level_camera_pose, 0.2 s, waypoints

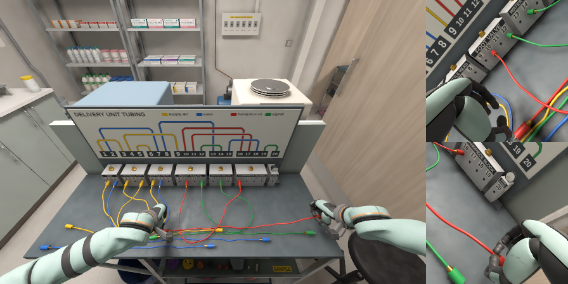R 370 576 265, 0 100 0, -9 0 100, 0, tips 15 30 90, 16 44 91, 5 38 52. L -180 587 256, 0 100 0, 1 0 -100, 6, tips 15 -26 91, 15 -53 91, 5 -36 62. Base. Head 0 38. Camera 642, 0 64 77, 100 0 0
R593644316500600500491500600000t500500500i500500500m500500500 L455647314500600500501500400006t500500500i500500500m500500500 B500500500 E500500

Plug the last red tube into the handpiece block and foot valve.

R593644316500600500491500600001t501505498i501495497 E500499
